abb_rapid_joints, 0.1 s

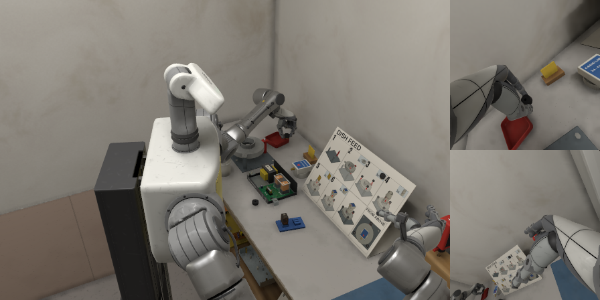R joints 29 42 -5 110 -97 57 -116, 579 -105 436, -7 97 -24, 99 4 -12, 104, tips 9 -10 133, 25 112 135, 7 113 135, -11 113 131. L joints 7 44 42 73 44 -75 -27, 437 813 96, 0 1 -100, -96 -26 0, 10, tips 16 -33 134, 16 -69 135, 7 -48 68, -11 -46 61. Torso joints 810. Base. Camera 145 -897 1165, 0 83 -55, 100 -3 -4
T_ROB_R: MoveAbsJ [29.4,41.7,-4.9,110.4,-96.7,57.1,-115.7], vmax, fine, tool0;
T_ROB_R: g_MoveTo 103.7;
T_ROB_R: Set_thumb [8.8,-10.0,133.1];
T_ROB_R: Set_index [24.9,112.2,134.9];
T_ROB_R: Set_middle [6.5,112.7,135.3];
T_ROB_R: Set_ring [-11.4,113.1,131.3];
T_ROB_L: MoveAbsJ [6.8,44.0,42.2,72.8,43.9,-74.5,-27.0], vmax, fine, tool0;
T_ROB_L: g_MoveTo 9.7;
T_ROB_L: Set_thumb [15.6,-32.7,134.0];
T_ROB_L: Set_index [16.3,-69.4,134.9];
T_ROB_L: Set_middle [7.3,-47.9,68.5];
T_ROB_L: Set_ring [-11.2,-45.5,60.7];
Set_torso [810.5];
Set_base [0.0,0.0,0.0];

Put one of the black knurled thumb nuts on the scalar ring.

T_ROB_R: MoveAbsJ [29.4,41.7,-4.9,110.5,-96.8,57.1,-115.5], vmax, fine, tool0;
T_ROB_L: MoveAbsJ [2.4,45.0,46.3,80.0,46.5,-80.4,-25.1], vmax, fine, tool0;
T_ROB_L: g_MoveTo 0.0;
T_ROB_L: Set_thumb [16.9,-49.6,128.5];
T_ROB_L: Set_index [19.0,-53.7,129.9];
T_ROB_L: Set_middle [7.3,-48.4,68.0];
T_ROB_L: Set_ring [-11.2,-47.0,60.4];
Set_base [-0.1,0.0,0.0];
